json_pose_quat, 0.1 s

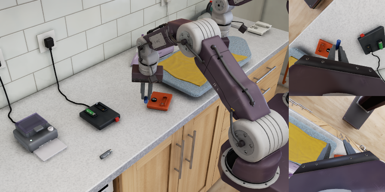R 419 -200 183, 0 0 -100, -72 70 0, 50. L 566 41 102, 19 -15 -97, 74 67 4, 13. Camera -137 796 829, 56 -59 -58, -73 -69 0
{"right": {"position": [0.419, -0.200, 0.183], "rotation": [0.000, -0.388, 0.922, 0.001], "gripper": 0.050}, "left": {"position": [0.566, 0.041, 0.102], "rotation": [0.118, 0.405, 0.906, -0.029], "gripper": 0.013}}

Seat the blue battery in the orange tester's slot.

{"right": {"rotation": [0.001, -0.388, 0.922, 0.002]}, "left": {"position": [0.564, -0.017, 0.097], "rotation": [0.106, 0.462, 0.879, -0.047], "gripper": 0.009}}
